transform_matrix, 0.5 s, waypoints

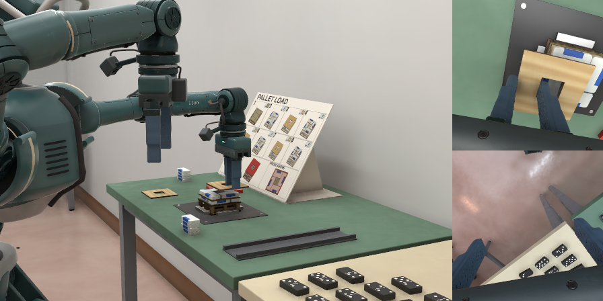R 353 -221 272, 0 0 -100, 0 100 0, 110. L 454 320 86, 1 0 -100, -48 88 -1, 26. Base. Camera 508 -1239 456, -5 98 -18, 100 5 0
right matrix: -1.000 0.000 0.000 0.353 0.000 1.000 0.001 -0.221 0.000 0.001 -1.000 0.272; gripper: 0.110
left matrix: -0.875 -0.484 0.006 0.454 -0.484 0.875 -0.004 0.320 -0.003 -0.006 -1.000 0.086; gripper: 0.026
base: 0.000 0.000 0.000

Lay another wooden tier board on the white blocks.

right matrix: -1.000 0.000 0.000 0.353 0.000 1.000 0.000 -0.221 0.000 0.000 -1.000 0.272
left matrix: -0.874 -0.487 -0.001 0.431 -0.487 0.874 -0.004 0.345 0.002 -0.003 -1.000 0.082; gripper: 0.017
